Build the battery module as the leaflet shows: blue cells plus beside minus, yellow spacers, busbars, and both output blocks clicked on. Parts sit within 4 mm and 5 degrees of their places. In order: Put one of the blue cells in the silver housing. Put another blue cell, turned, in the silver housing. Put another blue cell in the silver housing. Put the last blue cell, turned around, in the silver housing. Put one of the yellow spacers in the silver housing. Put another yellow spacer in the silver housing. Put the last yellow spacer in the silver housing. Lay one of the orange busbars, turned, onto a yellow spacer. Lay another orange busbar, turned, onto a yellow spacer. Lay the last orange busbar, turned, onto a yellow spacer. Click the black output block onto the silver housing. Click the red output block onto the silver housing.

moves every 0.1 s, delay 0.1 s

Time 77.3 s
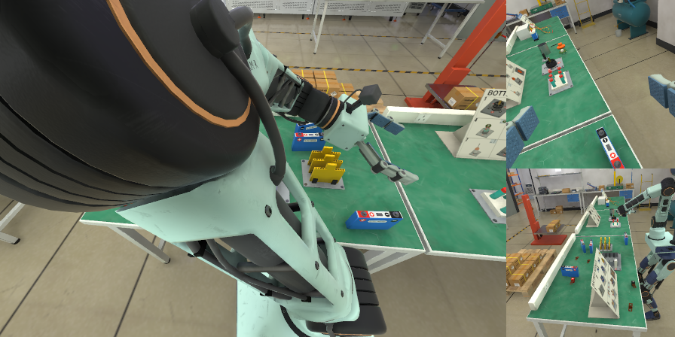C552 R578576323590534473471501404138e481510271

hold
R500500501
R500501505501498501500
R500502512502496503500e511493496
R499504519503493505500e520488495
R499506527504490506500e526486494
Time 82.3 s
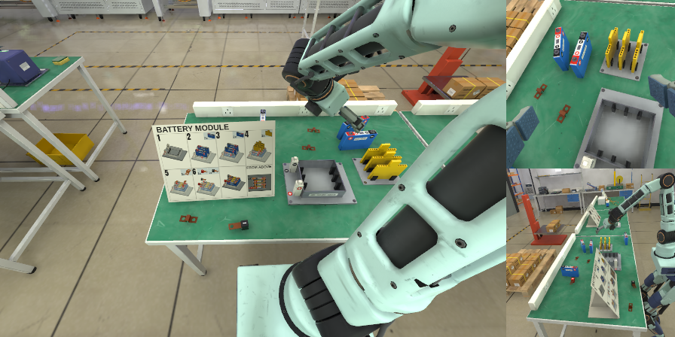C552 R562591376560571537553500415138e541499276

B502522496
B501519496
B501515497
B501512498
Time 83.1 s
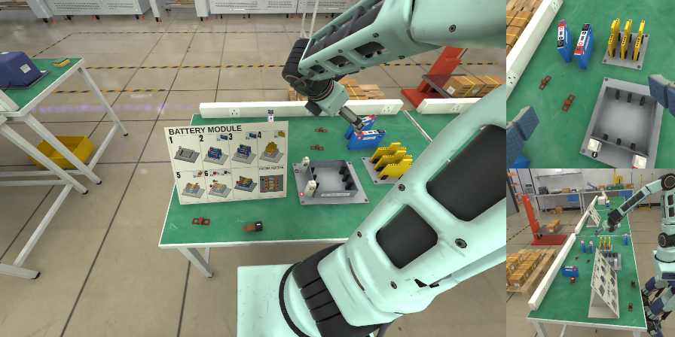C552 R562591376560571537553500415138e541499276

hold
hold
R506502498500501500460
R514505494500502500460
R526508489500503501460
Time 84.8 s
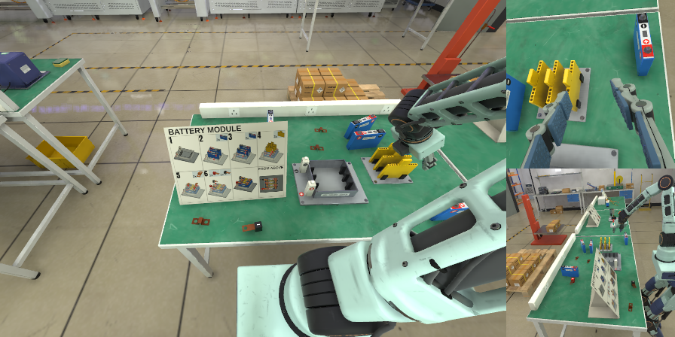C552 R628613349563575520530500405057e566506269

R555517478500506501500
R554517478500506501500
R554518477500506500500e532521493
R553518478500506500500e532523493
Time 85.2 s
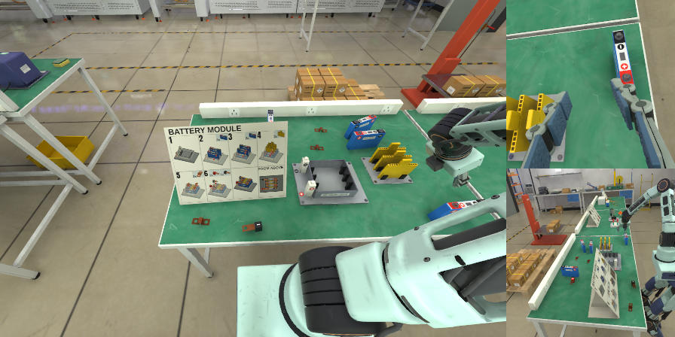C552 R652621339564576514521500402057e580514267

R552518479500506500500e530523494
R542517483500504500500
R532517487500503500500
R520513492500502500500
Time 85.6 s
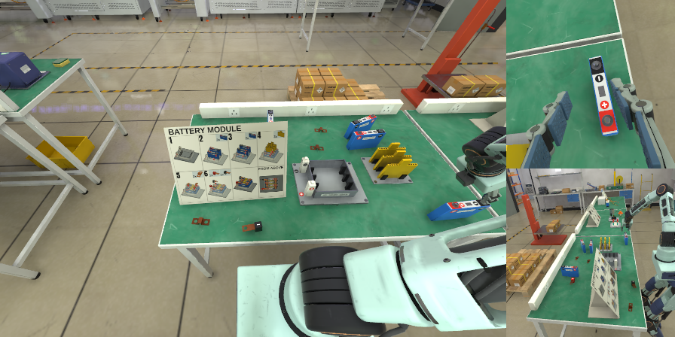C552 R672630330564577509514500401057e591524265

R509509497
R503504500
hold
hold
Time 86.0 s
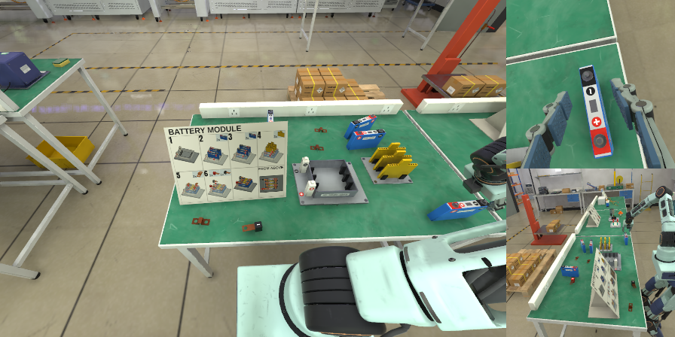C552 R677633329564577508512500401057e594526265

hold
hold
R500503501500501500500
R500507501
R499513501
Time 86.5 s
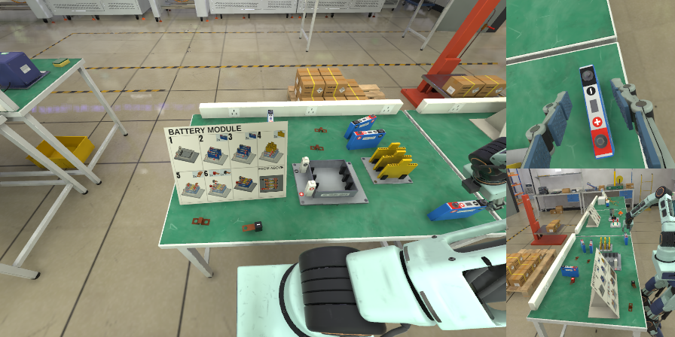C552 R676635329564577507512500401057e594526266

R499517501500501500500
R499520501
R499519502500501500500
R499514501e508510502
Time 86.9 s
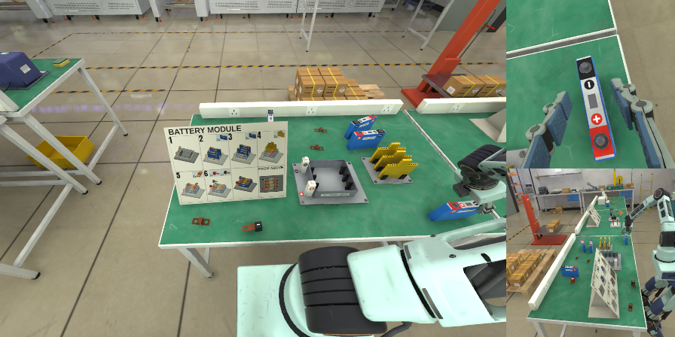C552 R676643330564577507510500401057e598531268

R500508500e506507500
R500504499e503504500
hold
hold
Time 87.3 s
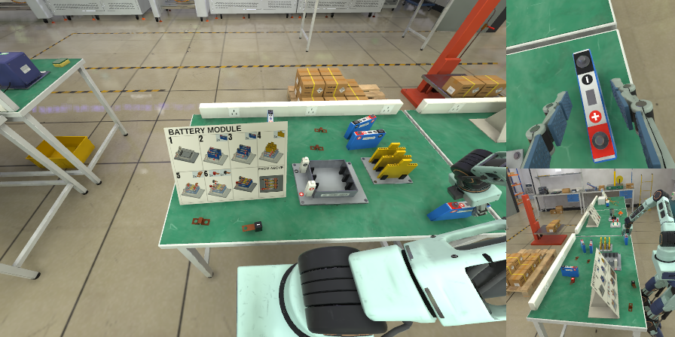C552 R676645330564577506510500401057e599532268

R500500500500500500460
hold
hold
hold
hold
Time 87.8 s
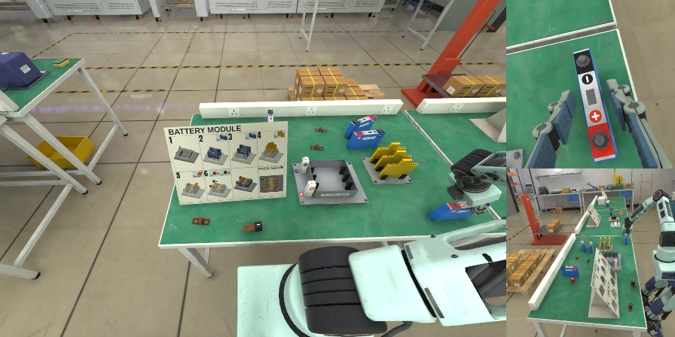C552 R676645330564577506510500401033e599533268

hold
hold
hold
hold
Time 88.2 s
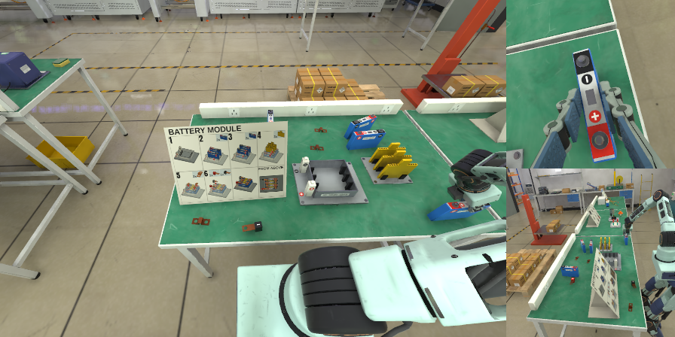C552 R676645330564577506510500401027e599533268

hold
R499495501
R497489501
R490481503
R481475504500501499500
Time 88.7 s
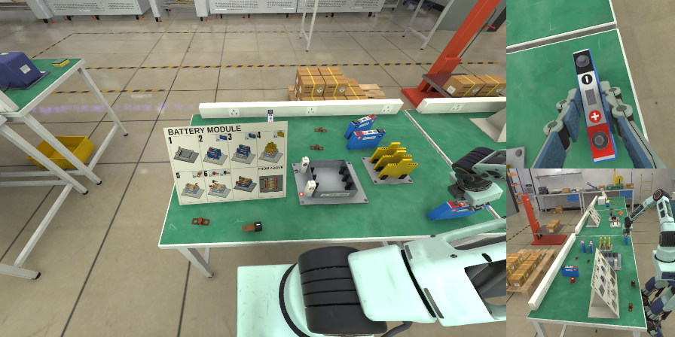C552 R674642330563577506510500401027e597530268

R469475508
R458476510500501499500e478478504
R450479511
R447482512501501499500
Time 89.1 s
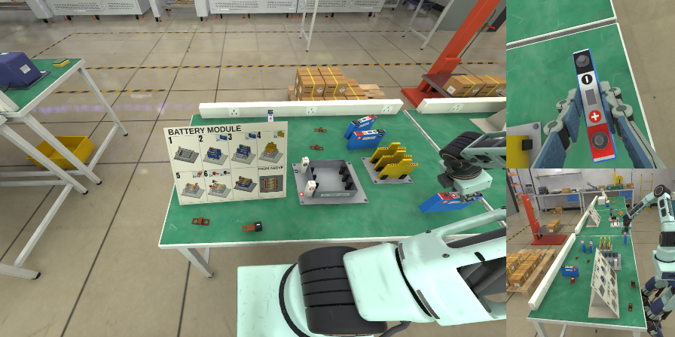C552 R657633334564577505509500400027e587520269

R446484513
R446484513500501500500e476484510
R446483512500502500500e477486509
R446484512e475487509
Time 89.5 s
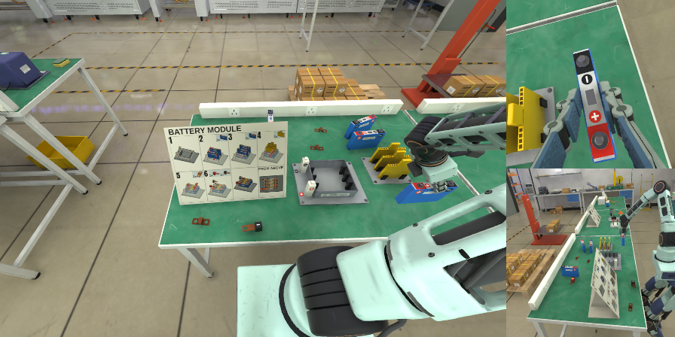C552 R634627339564577504507500400027e576513273

R446484512500501499500
R446484512
R446484513500501500500
R445484513501502500500e480492510
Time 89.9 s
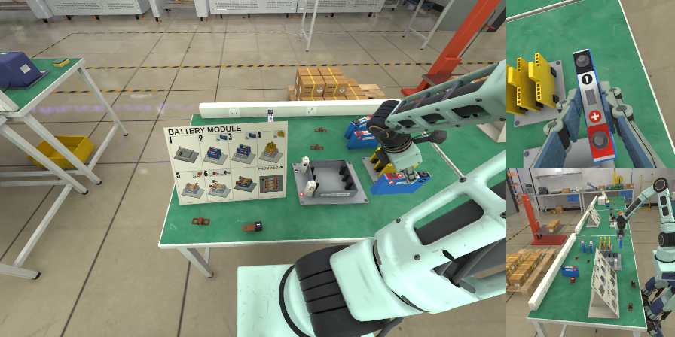C552 R614621344564577503506500400027e568508276

R446484513e482495510
R447484512500501499500
R447485512
R450487512501501500500
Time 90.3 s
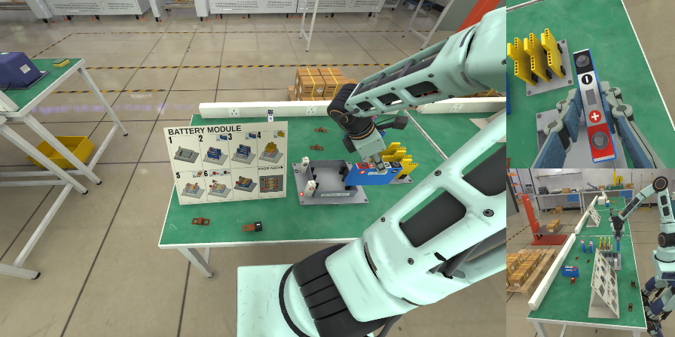C552 R590615349564577502503499400027e560505281

R458492510501501500500e495502515
R469497507e501505515
R481501504e502505512
R490502502e501503508
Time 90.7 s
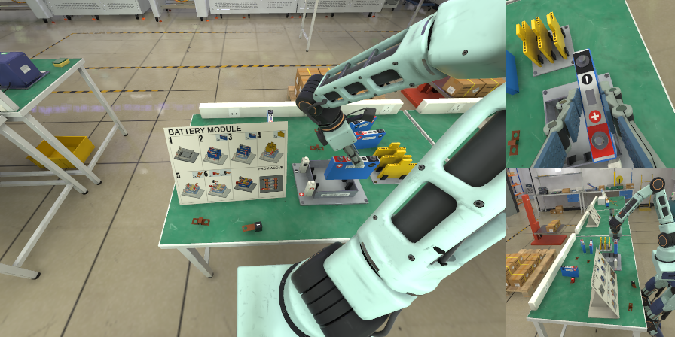C552 R574614353564577501502500400027e557506288

R497501500e500502504
Re499501501
hold
hold
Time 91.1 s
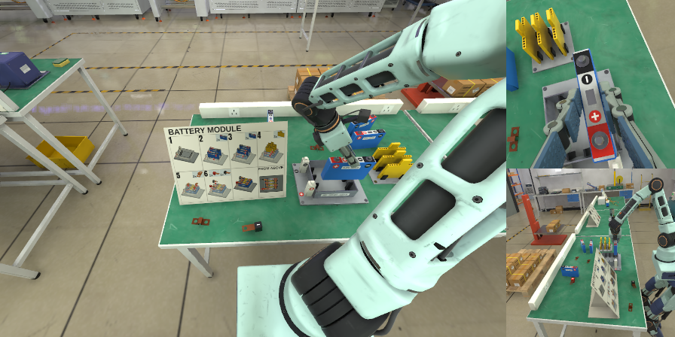C552 R573614353564577501502500400027e557507289

R498503499
R497509499
R497517498
R498522499
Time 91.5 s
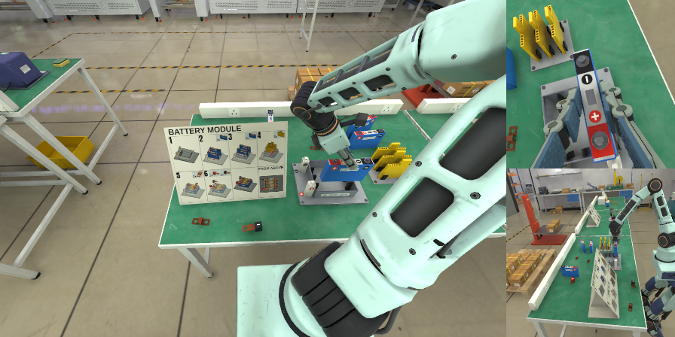C552 R572619353564577502502500400027e559509292

R499523499
R499520500500499500500
R499517500
R499515499
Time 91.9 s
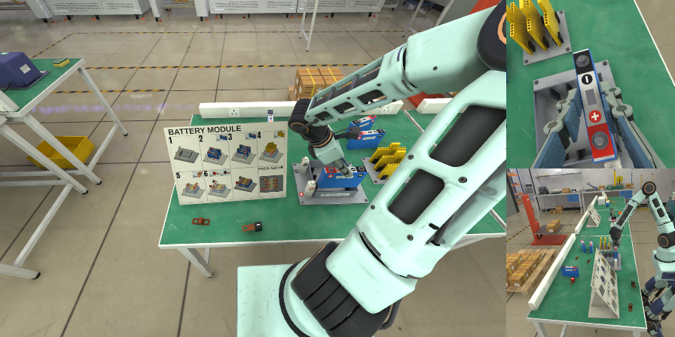C552 R572629353565576502503500400027e562513300

R499515499e509512513
R499516500e509513514
R500516500
R499515500
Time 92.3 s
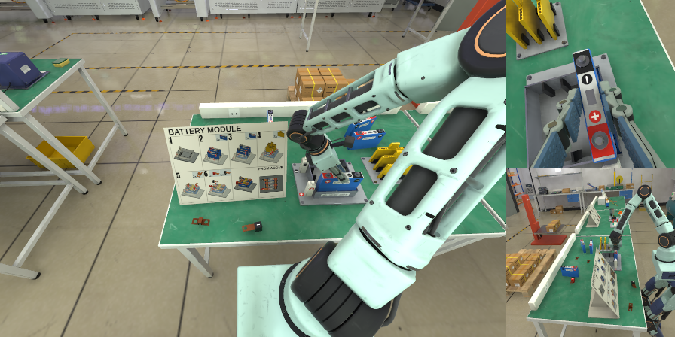C552 R572636352564577502503500400027e565518304

R499513500
R499510500
R499505500
R499502500
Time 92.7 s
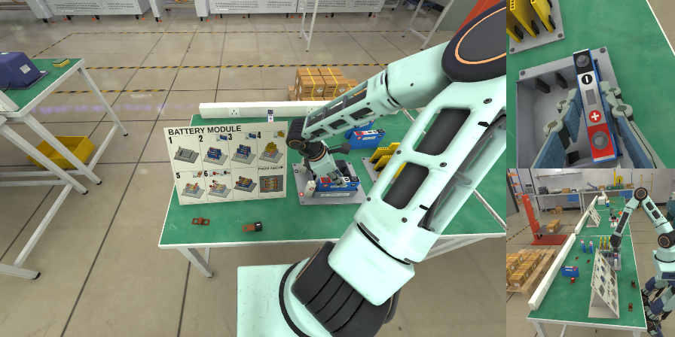C552 R572642353564576502503500400027e567522310

hold
hold
R499498500500500500500
hold
hold
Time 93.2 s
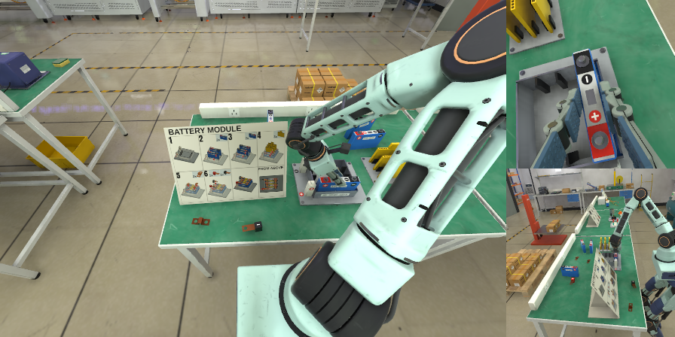C552 R572642353564577501503499400027e567522310

hold
R500501500500500500510
R500502500501500500504
R500503500
R500501499
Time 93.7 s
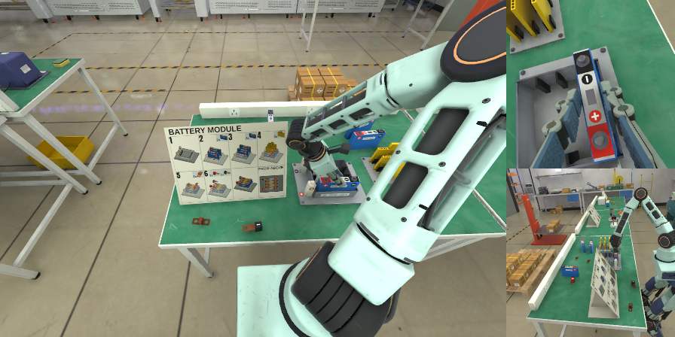C552 R572642353564576502503500400031e567522310

R500498499
R500494500
R500488500
R500479500
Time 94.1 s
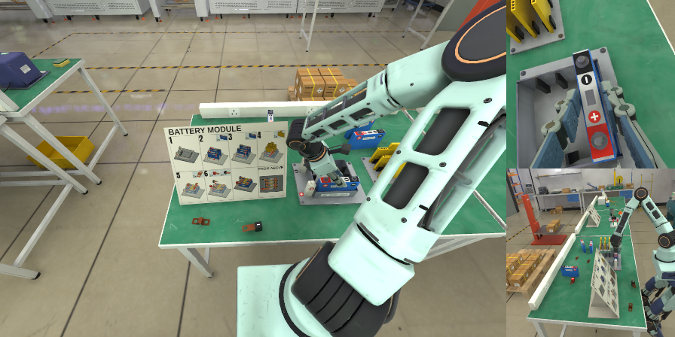C552 R572641353564577502503500400031e566520308

R500472499e493483479
R499466500e491480475
R499464501e487480474
R497465504500499500500e485482476
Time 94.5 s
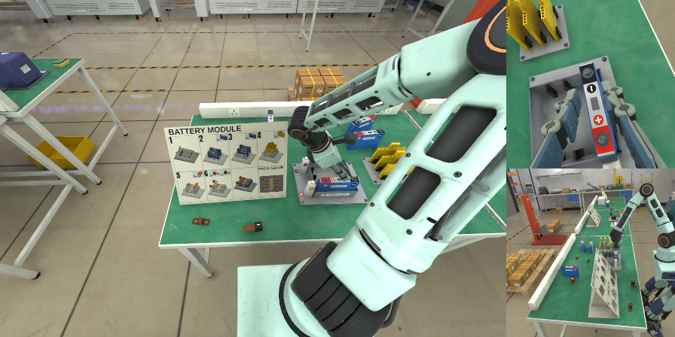C552 R572628353564577503503501400031e561512297

R494472510499496500500e488487483
R490480519499492501500e493494492
R485488526500488501500e498500500
R481495533500484501500e502504508
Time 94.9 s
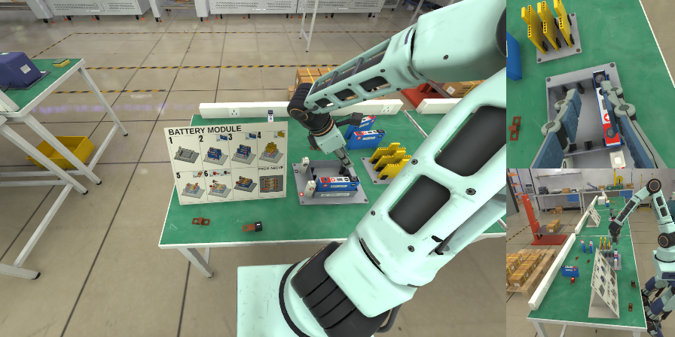C552 R569617359563577508512500401031e558508293

R478499537500482501526e504507513
R477500538500482501500e505508514
R477500538500482502500
R478500538499482502500
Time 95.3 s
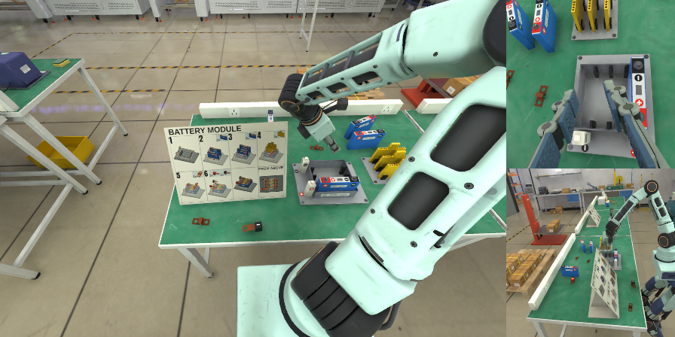C552 R559616375557579523538500407050e560512299

R477500539499482502500
R477501538500482502500e507511514
R477500538500481501500e508512514
R477500538500481501500e507513515
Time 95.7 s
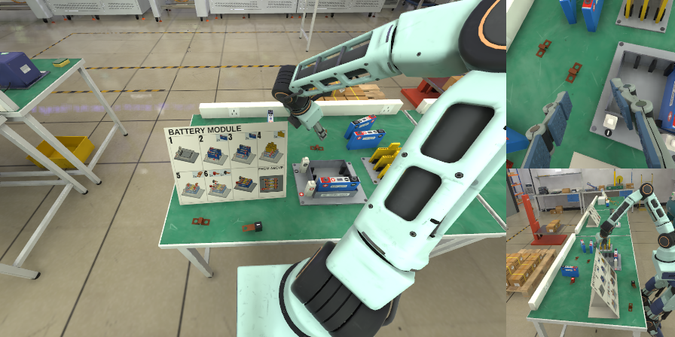C552 R551616389548580535558500419057e562515304

R477500538500482502500e506514515
R477500538499481502500e506515516
R477500538499481501500e506516517
R477500538499482501500e505518518
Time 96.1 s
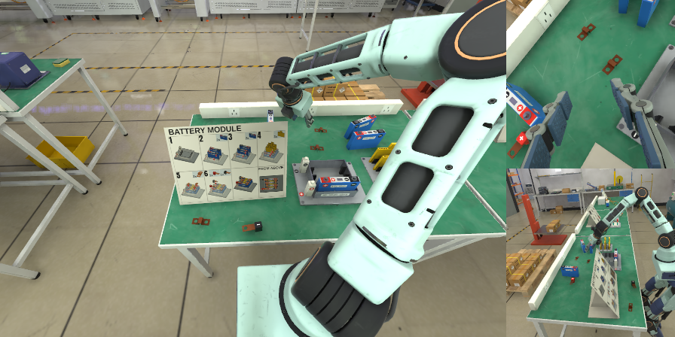C552 R539616408534582546581500441057e565524314

R476500538499482502500e504519518
R477500538499481501500e504521519
R477500537499481501500
R477500537499482501500
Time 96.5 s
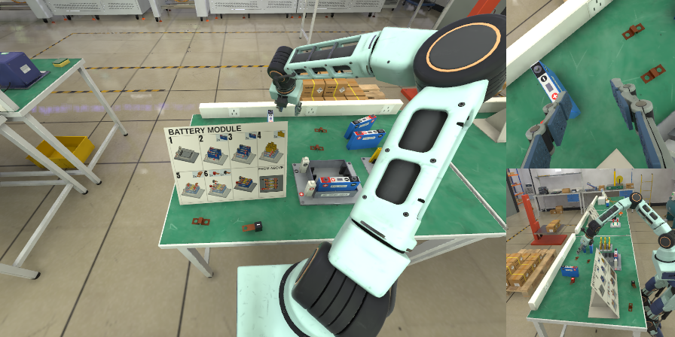C552 R529616425519584551594500465057e566533323

R478502536500483501500
R480507532500484501500
R483513526500487501500
R488523518500491500500
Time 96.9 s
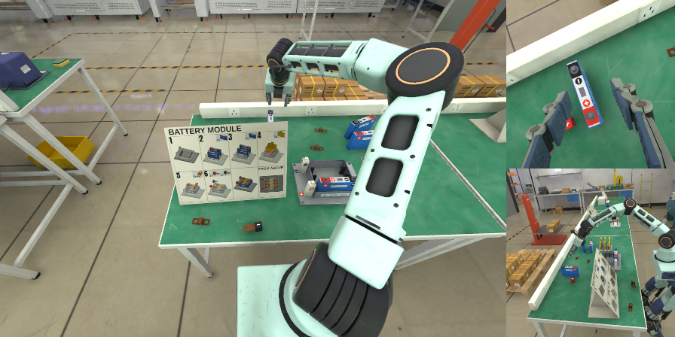C552 R520618440505585553599500489057e564544332

R494530510500495500500
R498533505
R500529501e504514505
R500521499
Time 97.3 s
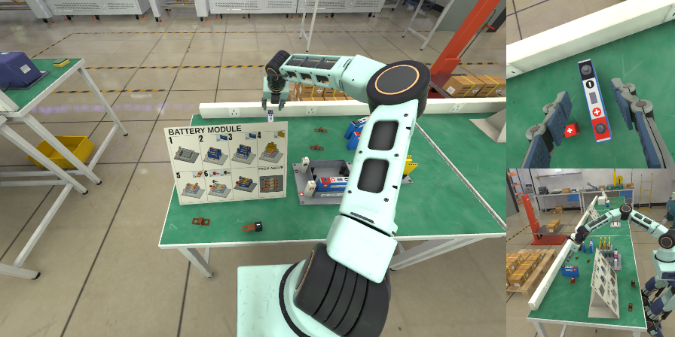C552 R517631444502585552600500496057e563551336

R500512499
R500504500
R500501500
hold
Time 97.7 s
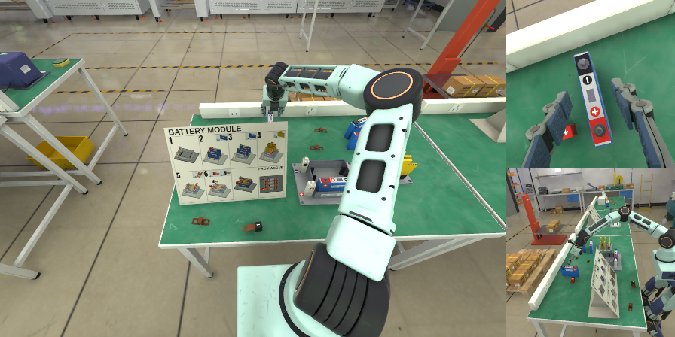C552 R517635444502585553600501496057e564553337

hold
R500502501500499500500
R500505501
R499510502
R498514503
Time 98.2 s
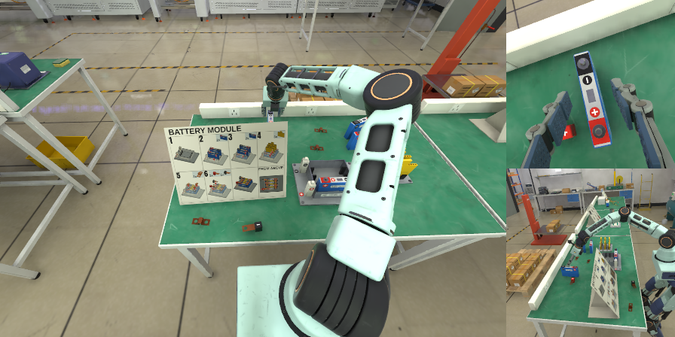C552 R517637444501585553600501496057e564554337

R499516503
R499515503
R499511502501499499500
R499507501
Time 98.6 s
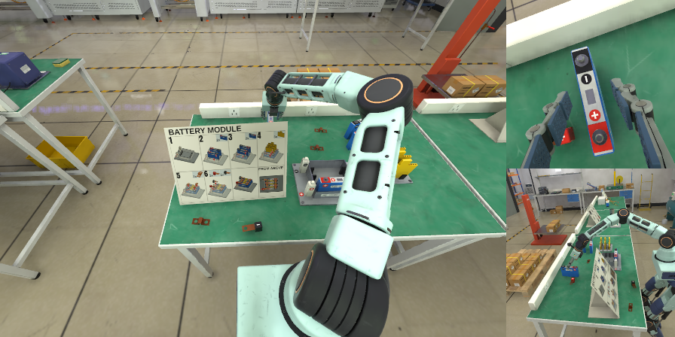C552 R517643445501585553600501496057e563557339

R500503500500500500500
hold
hold
R500500500500500500460
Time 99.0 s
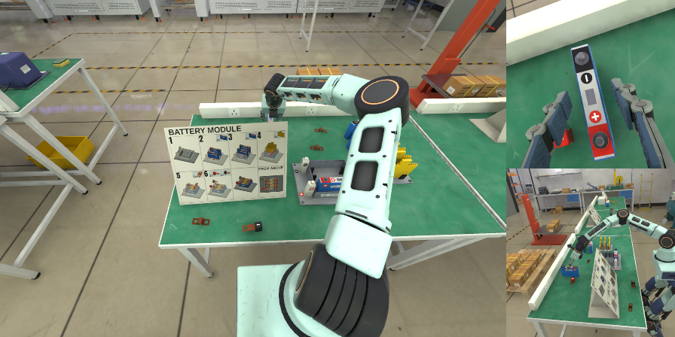C552 R517645446501585553600500497057e562558340

hold
hold
hold
hold
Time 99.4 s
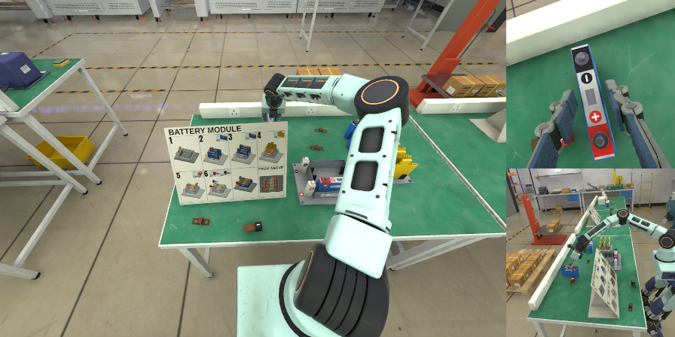C552 R517645446501585553600500497029e562558340

hold
hold
hold
hold
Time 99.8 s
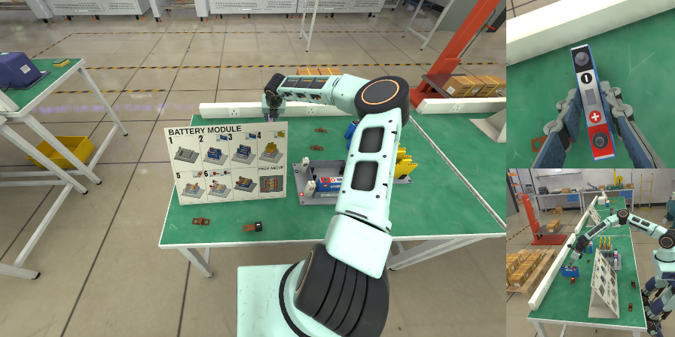C552 R517645446501585553600500497027e563558340

hold
R500495500
R500488500
R500475500
R500464499
R505459492501504500500
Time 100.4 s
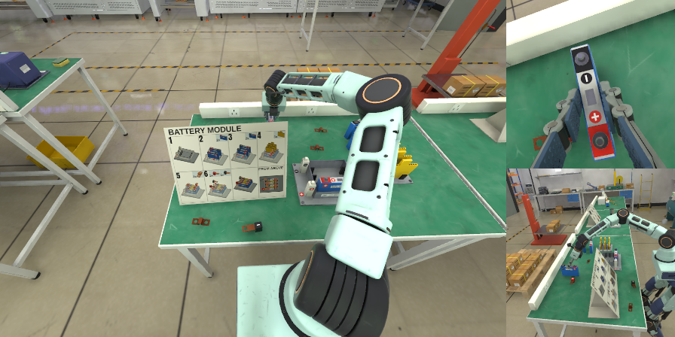C552 R517639445501585552600500497027e562554338

R511461485501509500500
R518468475501514500500e506472482
R525477467501519500500
R532484459501524500500
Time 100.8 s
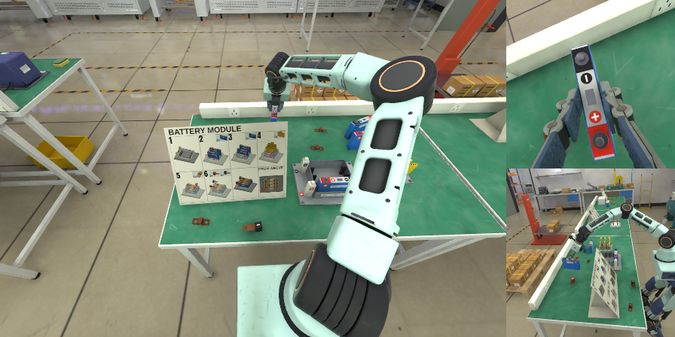C552 R522625437510585552598500481027e565542330

R535486455500527500500
R535488454499527500500
R535488453500527499500e500476478
R535489453500527499500e500478478
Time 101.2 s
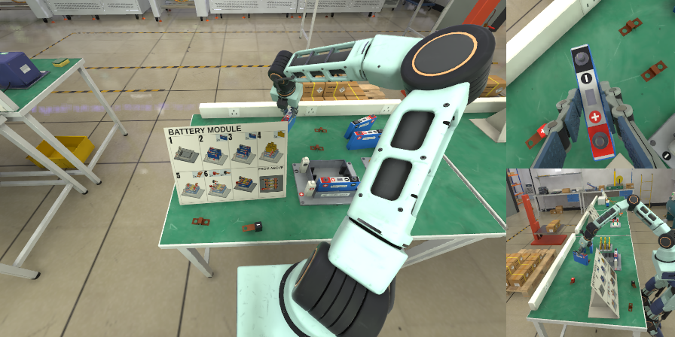C552 R537620418529585544583501445027e565529319

R535488453500528500500
R536488452500528500500
R536488452500528499500
R535488453500528499500e499485479
